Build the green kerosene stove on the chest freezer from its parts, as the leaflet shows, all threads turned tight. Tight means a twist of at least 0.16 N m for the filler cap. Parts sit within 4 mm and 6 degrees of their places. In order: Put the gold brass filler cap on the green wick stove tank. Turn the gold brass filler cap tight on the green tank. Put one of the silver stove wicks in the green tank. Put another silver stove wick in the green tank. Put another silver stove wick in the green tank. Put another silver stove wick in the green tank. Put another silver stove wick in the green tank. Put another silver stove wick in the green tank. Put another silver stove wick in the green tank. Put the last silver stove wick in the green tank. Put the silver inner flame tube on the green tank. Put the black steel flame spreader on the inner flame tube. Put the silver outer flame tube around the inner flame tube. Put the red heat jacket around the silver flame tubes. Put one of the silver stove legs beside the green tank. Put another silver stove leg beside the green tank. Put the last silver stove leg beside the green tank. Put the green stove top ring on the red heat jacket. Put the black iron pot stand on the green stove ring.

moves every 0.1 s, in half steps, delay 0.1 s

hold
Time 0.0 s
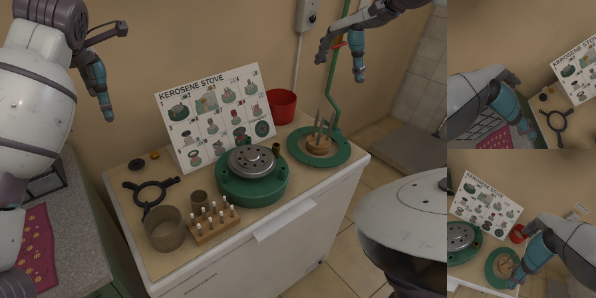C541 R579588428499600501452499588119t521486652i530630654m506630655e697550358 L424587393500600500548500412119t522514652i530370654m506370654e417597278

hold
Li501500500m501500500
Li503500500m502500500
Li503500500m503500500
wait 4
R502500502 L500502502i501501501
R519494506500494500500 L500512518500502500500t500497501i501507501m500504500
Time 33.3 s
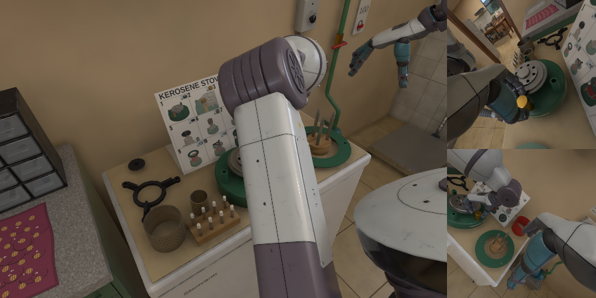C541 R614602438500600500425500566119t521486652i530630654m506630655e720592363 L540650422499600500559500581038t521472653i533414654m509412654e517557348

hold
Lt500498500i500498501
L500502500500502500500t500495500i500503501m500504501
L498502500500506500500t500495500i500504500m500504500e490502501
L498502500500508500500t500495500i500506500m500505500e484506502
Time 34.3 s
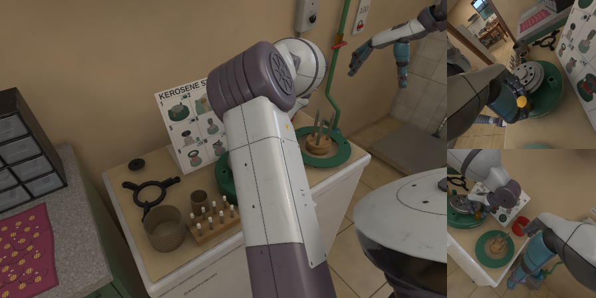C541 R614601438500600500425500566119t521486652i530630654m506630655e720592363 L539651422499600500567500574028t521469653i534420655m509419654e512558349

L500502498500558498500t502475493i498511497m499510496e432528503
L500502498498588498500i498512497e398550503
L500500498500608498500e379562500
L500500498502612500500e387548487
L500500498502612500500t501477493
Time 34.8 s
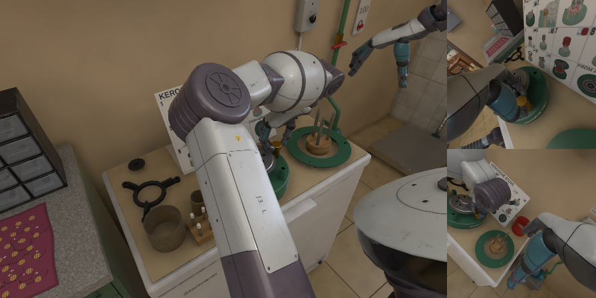C541 R614602438500600500425500566119t521486652i530630654m506630655e720593363 L540651422500600499596500527025t522466653i534420655m508420654e494567349

L500500498500612500500
L500500498500614498500e391522452
L498500498500610498500e381544451
L498500498502578498500
L498500498502536498500
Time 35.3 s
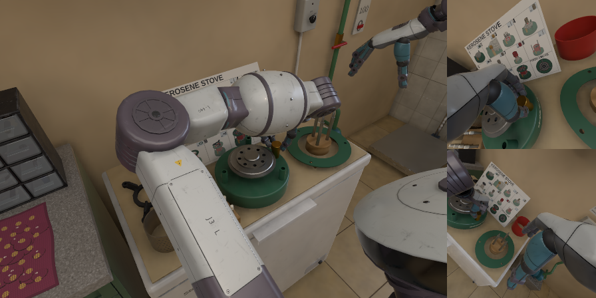C541 R614602438500600500425500566119t521486652i530630654m506630655e720593363 L540651422499600499577500436025t522466653i534420655m508420654e469574340

hold
hold
hold
hold
L500500500500536500500t500477494i498513496
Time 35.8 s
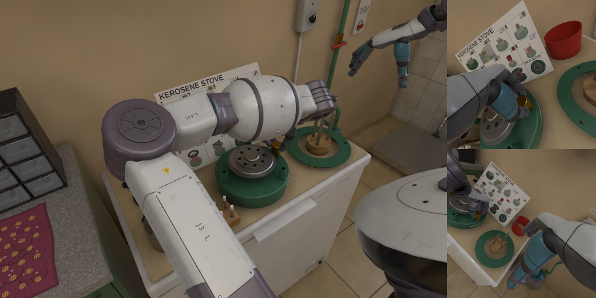C541 R614602438500600500425500566119t521486652i530630654m506630655e720593363 L540651421500600500566500425025t522466653i534420655m508420654e463576338

L500500500498570500500e436524462
L498500498498588498500
L498500498500590498500e425542451
L498500498500590498500
L500500500500590498500e438554462
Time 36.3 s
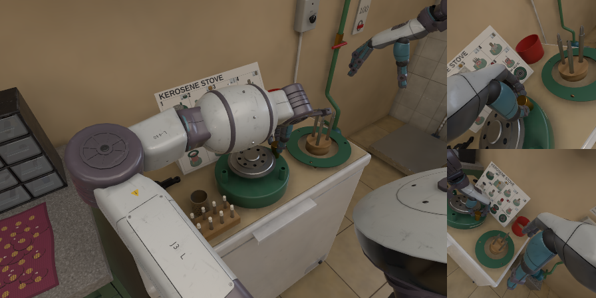C541 R614601438500600500425500566119t521486652i530630654m506630655e720593363 L540651421499600499519500402025t523465653i534419655m508420654e451582330

L500500500499586496500t496478493
L500500500499582496500e461554481
L500498500499576496500t492479493
L502498500500572498500
L500498500500566498500t488480493i499514496m501508497
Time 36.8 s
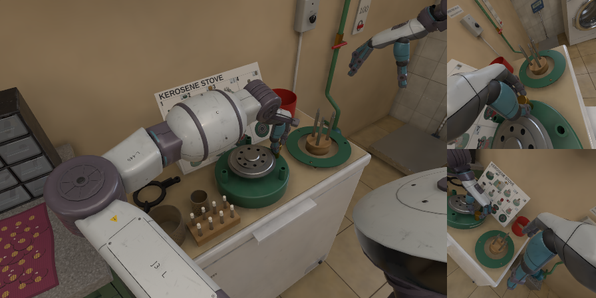C541 R614601438500600500425500566119t521486652i530630654m506630655e720592363 L539651421499600500446499416024t527464653i533419655m507421653e440595324

L500498500500558498500
L498498502500540498500e502538514
L498498502498520498500t487480493i498511497m501510497
hold
Lt485480493
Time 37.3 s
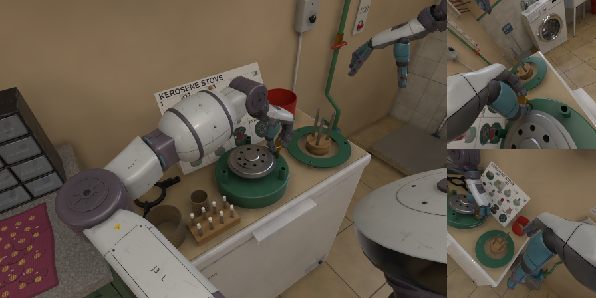C541 R614602438500600500425500566119t521486652i530630654m506630655e720593363 L540651421500600500421500439023t528464653i534421655m508420654e439605327

hold
hold
L500500502500536500500
L500500502500570500500e523550537
L502500502498566498500t498480494i498513496
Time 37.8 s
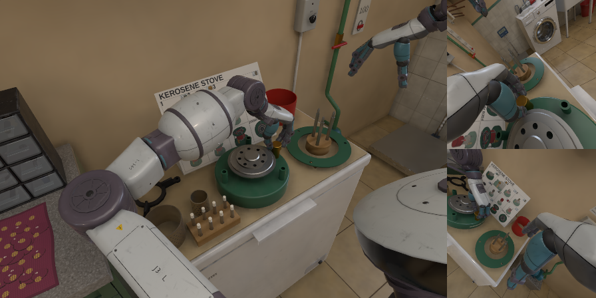C541 R614601438500600500425500566119t521486652i530630654m506630655e720592363 L539651422499600501413500450024t515464652i534419655m508420655e439607328

L504498497498534500500t503481494m501508496
Lt507482495i498515495m500505497
hold
Lt509483496
hold
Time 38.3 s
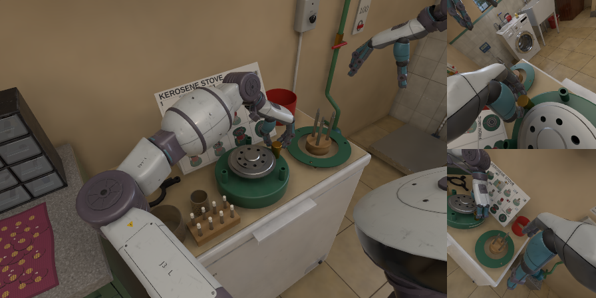C541 R614602438500600500425500566119t521486652i530630654m506630655e720592363 L539651422500600500405500470019t511462651i535419655m509423653e443613333

Lt511483496
Lt507489498i498510497m500503499
Lt501497500i499502500m500501500
L501496494t499500500i500499500m500499500
L501494494t500500499
Lt501500499m500499499
Lt501501500i500499500
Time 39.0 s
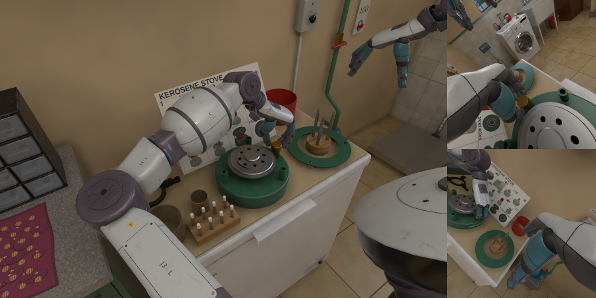C541 R614602438500600500425500566119t521486652i530630654m506630655e720592363 L539651422500600500404500471024t510464651i535417655m508421654e443613333

Lt501503500i500497499m500497499
Lt506508501i499493499m500492500
Lt510512502i499492500m501487501
Lt509508501m501491501
Lt505504501m500496501
